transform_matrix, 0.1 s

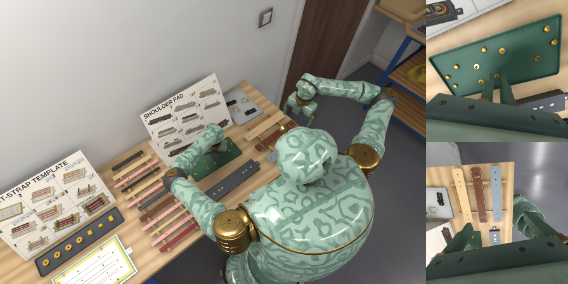R 394 -284 245, 0 0 -100, -94 -34 0, 110. L 497 75 43, -1 0 -100, -39 -92 0, 14. Base. Camera -149 390 1277, 50 -24 -84, -47 -88 -3
right matrix: 0.340 -0.940 0.004 0.394 -0.940 -0.340 0.002 -0.284 -0.001 -0.004 -1.000 0.245; gripper: 0.110
left matrix: 0.920 -0.392 -0.012 0.497 -0.392 -0.920 0.004 0.075 -0.013 0.001 -1.000 0.043; gripper: 0.014
base: 0.000 0.000 0.000

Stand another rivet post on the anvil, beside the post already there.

right matrix: 0.340 -0.940 0.004 0.394 -0.941 -0.340 0.003 -0.284 -0.001 -0.004 -1.000 0.245
left matrix: 0.918 -0.398 -0.006 0.496 -0.398 -0.918 0.000 0.075 -0.005 0.002 -1.000 0.039
